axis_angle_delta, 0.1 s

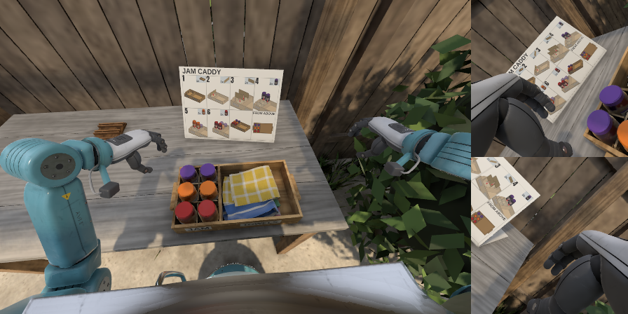R 429 -386 1022, 34 1 -94, 94 1 34, 50, tips 15 14 124, 21 79 125, 4 79 125. L 427 193 1014, 21 -10 -97, -86 46 -23, 50, tips 15 -14 124, 21 -79 125, 4 -79 126. Base. Camera 129 -6 1393, 60 -5 -80, -8 -100 0

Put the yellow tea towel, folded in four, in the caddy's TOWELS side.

right position: 0.0 0.0 0.0; gripper: 5.0; thumb: 0.0 0.0 0.0; index: 0.0 0.0 0.0; middle: 0.0 0.1 0.0
left position: 0.4 3.9 0.5; rotation: -0.08 -0.12 0.99 7.6; gripper: 5.0; thumb: 0.0 0.0 0.0; index: 0.0 0.0 0.0; middle: 0.0 0.0 0.0
